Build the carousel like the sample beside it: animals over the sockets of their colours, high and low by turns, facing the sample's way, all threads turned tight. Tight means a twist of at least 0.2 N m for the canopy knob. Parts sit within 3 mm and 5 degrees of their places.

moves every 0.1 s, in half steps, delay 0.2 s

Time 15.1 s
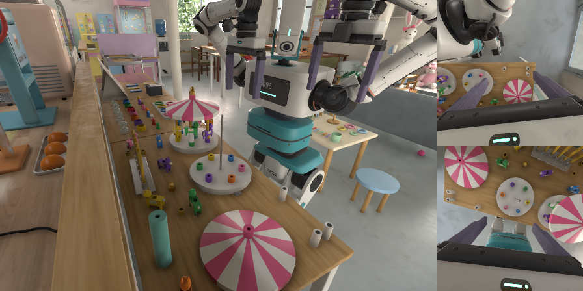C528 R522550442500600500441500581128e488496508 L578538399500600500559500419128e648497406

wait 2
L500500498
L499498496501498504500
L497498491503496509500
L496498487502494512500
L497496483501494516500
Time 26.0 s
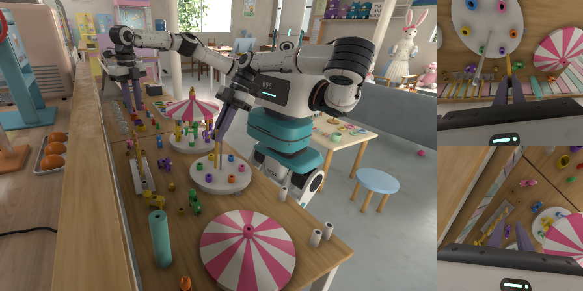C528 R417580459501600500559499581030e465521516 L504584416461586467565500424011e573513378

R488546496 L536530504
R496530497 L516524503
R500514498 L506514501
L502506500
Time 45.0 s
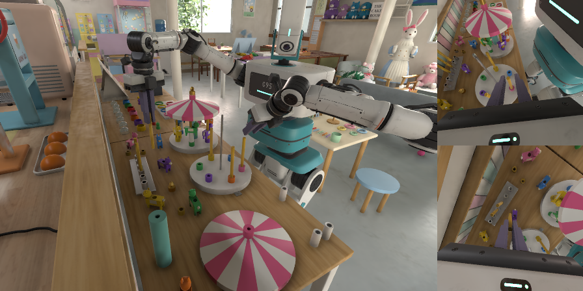C528 R445579441499600500565501576011e471512512 L532584431472574561591500542046e619545360

R624506500e518470511 L556546444475520490500
R624508511e518472513 L554550444473520491500
R623510518e518472515 L554552444473520491500
R619514528e520472515 L552554446473520493500
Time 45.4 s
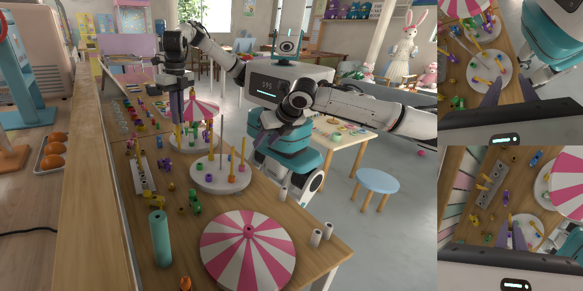C528 R472579440499600500565501576011e475505515 L543593420485585550596500529047e625546361

R618516536e520472515 L547556447473520493500
R612522543e520476512 L542556452474518496500
R606528544e521478508 L535556459480514497500
R589532539e518484501 L527552472486508498500
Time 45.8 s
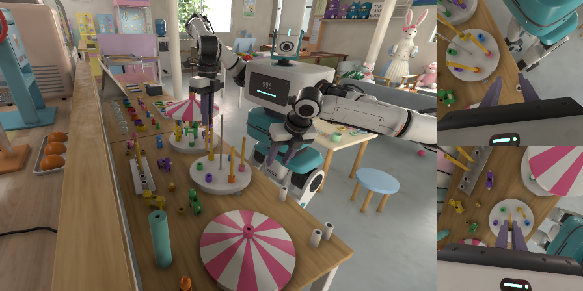C528 R498582447499600500565501576011e480499518 L554605408495594534599500514047e630549363

R562534529e511490494 L515542482492504499500
R537532518e506498491 L508530491
R517524509e501502492 L503520496
R506514503500500498500 L500512500
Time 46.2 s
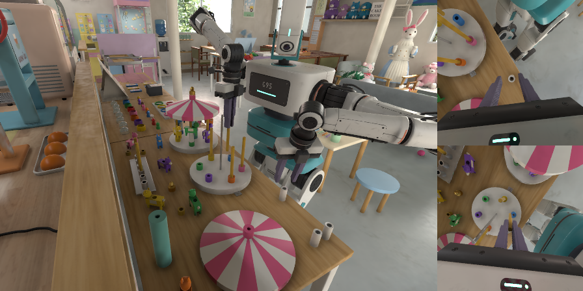C528 R514589454499600500565501576011e483496517 L559615403498597526600500508047e633551364

hold
hold
hold
hold
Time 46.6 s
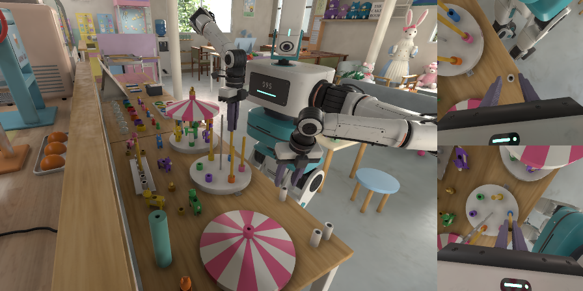C528 R516592455500600500565500576011e483497517 L559617402498597526600500508047e633551364

hold
hold
hold
hold
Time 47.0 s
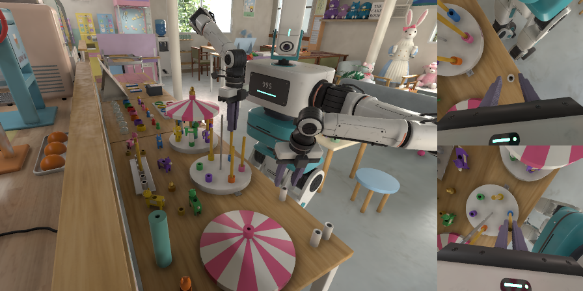C528 R516592455500600500565500576011e483497517 L559617402498597526600500508047e633551364

hold
hold
hold
hold
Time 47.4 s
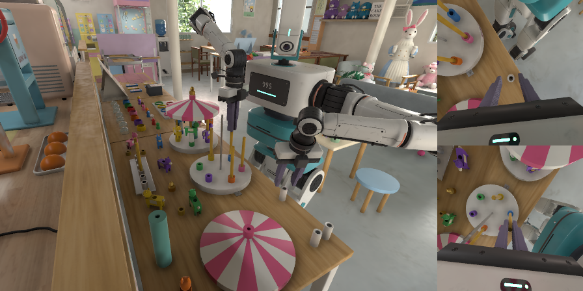C528 R516592455500600500565500576011e483497517 L559617402498597526600500508047e633551364

hold
R502510500 L500508498
R504518501 L500518498
R504518499 L502532500
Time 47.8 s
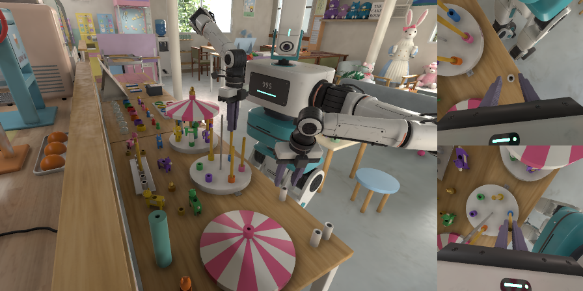C528 R516592455500600500565500576011e483497516 L559617402498597526600500508047e633551364

R502516498 L502540500
R500522500 L500540500
R500526502 L500534500
R500522502 L500522500
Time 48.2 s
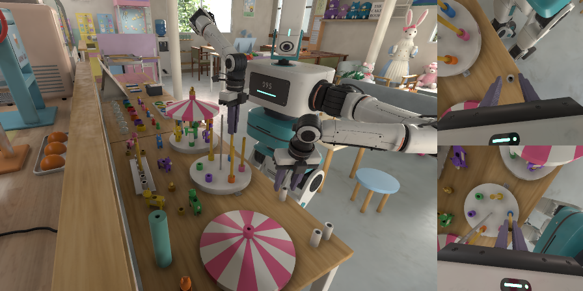C528 R516596455500600500565500576011e482498514 L560624402498597526600500508047e633553364

R500516500 L500514500
hold
R500504500
hold
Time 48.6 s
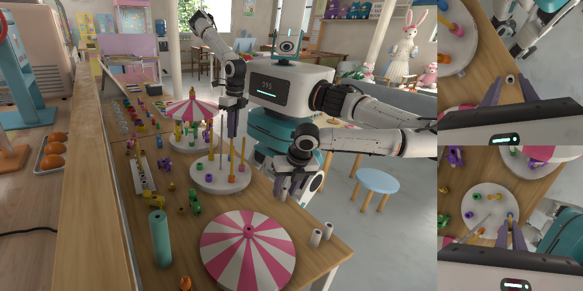C528 R516600455500600500565500576011e482499513 L560629402498597526600500508047e632554364

hold
hold
hold
hold
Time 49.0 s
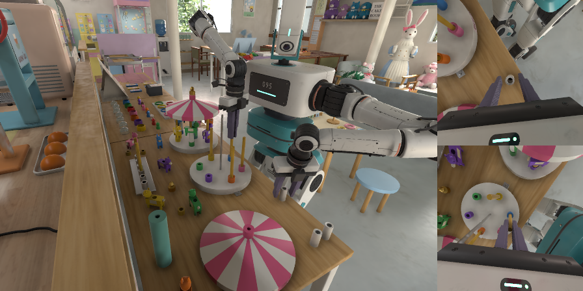C528 R516600455500600500565500576011e482499513 L560629402498597526600500508047e633554364

R500504500500500500514 L500500500500500500460
L500500500500500500460
L498500500500500500460
hold
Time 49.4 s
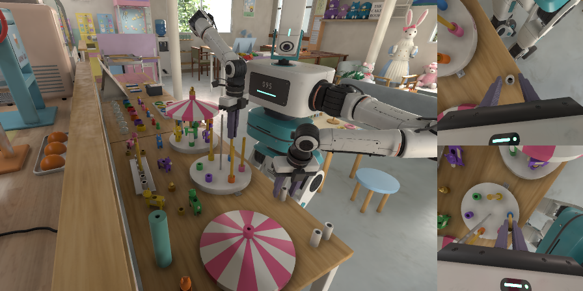C528 R516600455500600500565500576011e482499513 L560629402498597526600500508047e633554364

hold
L502500500500500500472
hold
R500490500 L500496500
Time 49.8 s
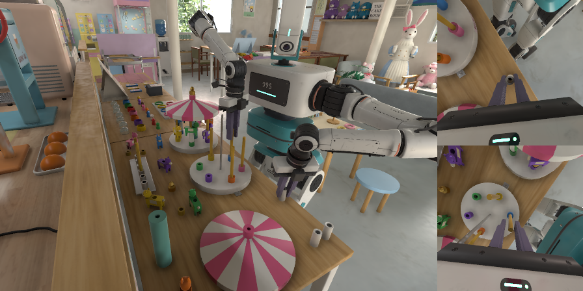C528 R516600455500600500565500576025e482499513 L560629402498597526600500508021e632554364

R500478500 L500488500
R500458498 L500474500
R498438498500500500503e510482528 L498462500
R490436498 L491446503
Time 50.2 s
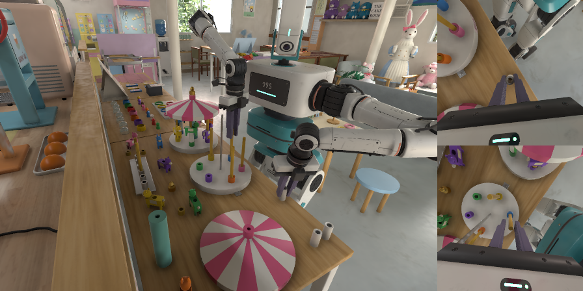C528 R516597455500600500565500576025e482498515 L560627402498597526600500508020e633553364

R476448496500500500505 L485432506
R451462492 L474426510
R425470487 L465426512e456472487
R403478484 L457428515e443464486
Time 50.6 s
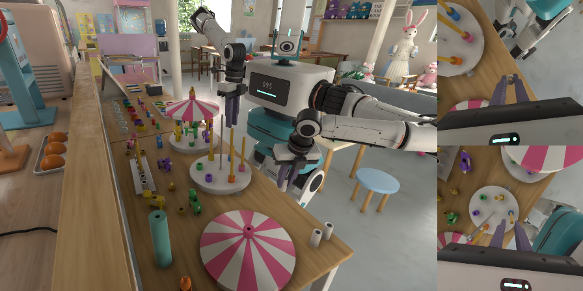C528 R513584454500600500565500576030e482497521 L557614403498597526600500508020e629550362

R390484482 L450432518
R382492480 L444436521
R380498480e478528498 L441442523
R382500480e481526491 L437446524
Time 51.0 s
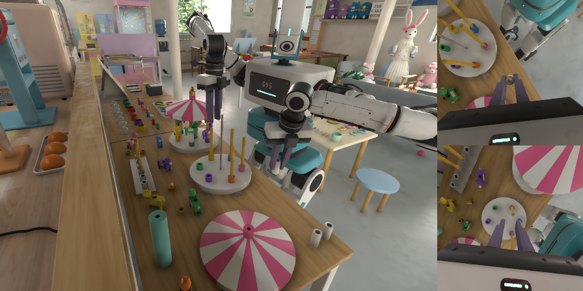C528 R491580451501600500565499576030e475503524 L548599407498597526600500508020e615543360

R384502481e482526485 L435448524
R382504480 L433452525
R382506478 L431456525
R382510478 L435462524
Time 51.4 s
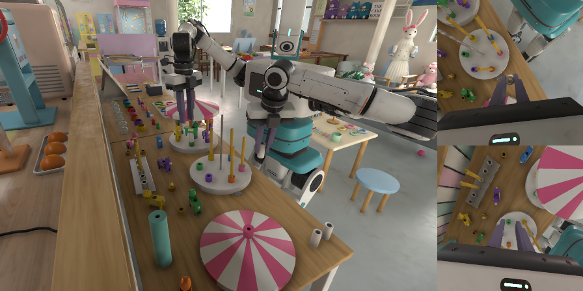C528 R465580447501600500565499576030e471509520 L534587412498597526600499508020e598535361

R382514478 L442470521e444472519
R388518479 L453484516
R394524478 L461496514
R416530482 L472508510
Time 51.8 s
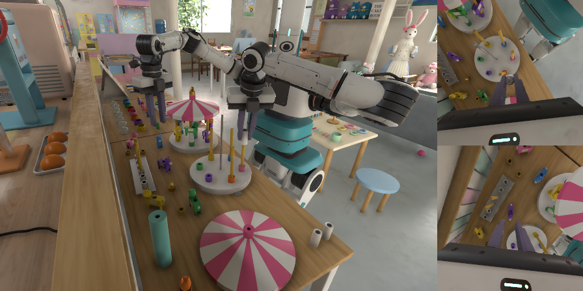C528 R440582442501600500565499576030e468519510 L520579417498597526600499508020e585530365

R441534486 L483516505
R467528490 L491516503
R487520494 L498512502
R494512497
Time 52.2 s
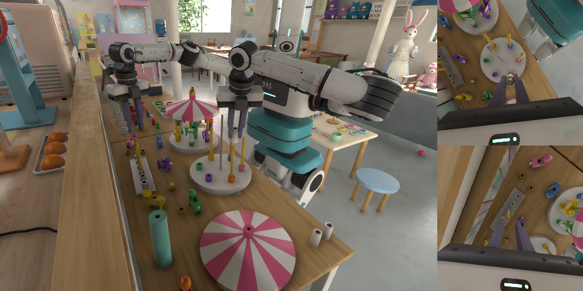C528 R424589440501600500565499576030e468529499 L515581419498597526600500508020e581531365

L500502500
hold
hold
hold
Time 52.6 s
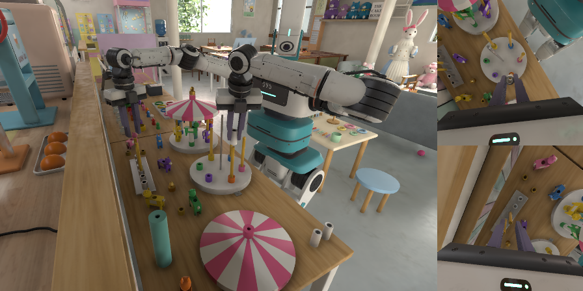C528 R423591439500600500565500576030e468529499 L515582419498597526600500508020e581531365

L500508500
R502504500 L498516500
R502510500 L498518500
R502514500 L500518500
R502520500 L500520500
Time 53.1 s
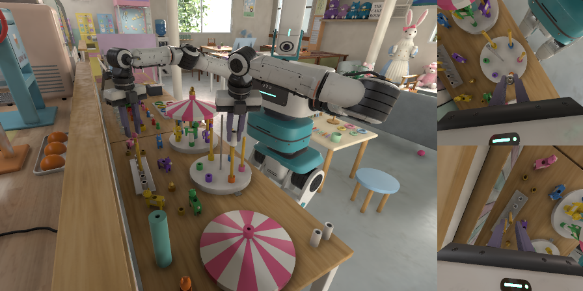C528 R423592439500600500565500576030e468529499 L515585419498597526600500508020e581532365

R502524500 L500528500
R502526500 L500544500
R502524500 L500556500
R500524500 L502564500
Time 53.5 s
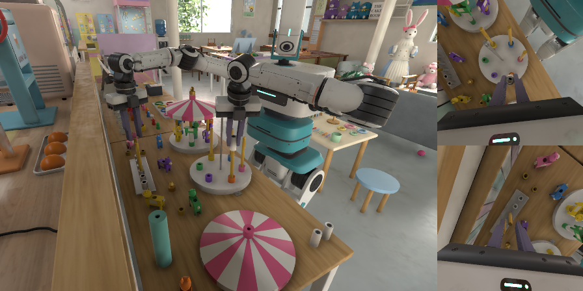C528 R423596439500600500565500576030e466531501 L515590419498597526600500508020e581535364

R500522500 L502564500e503522494
R500518500 L502564500
R500514500 L500562500
R500512500 L500558500
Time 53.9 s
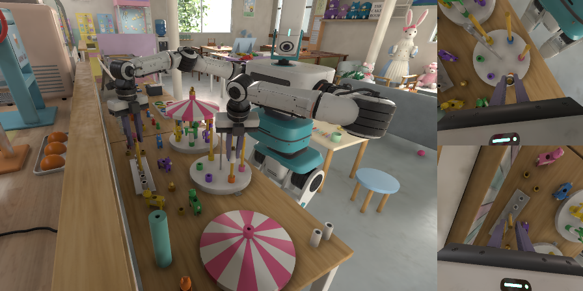C528 R423601439500600500565500576030e466533501 L515604419498597526600500508020e581541363

R500510500 L500550500
R500506500 L500534500
R500504500 L500520500
hold
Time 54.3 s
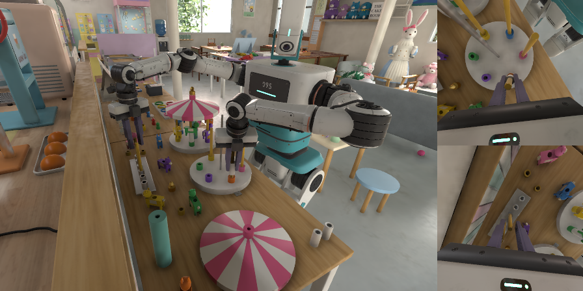C528 R423604439500600500565500576030e465533502 L515616419498597526600500508020e580546362

L500502500
hold
hold
R500500500500500500470 L500502500500500500516
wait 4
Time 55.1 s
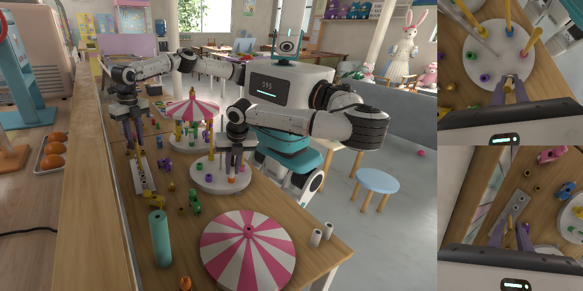C528 R423604439500600500565500576030e465533502 L515617419498597526600500508020e580546362

hold
hold
hold
R500496500 L500492500
R500490500 L500480500
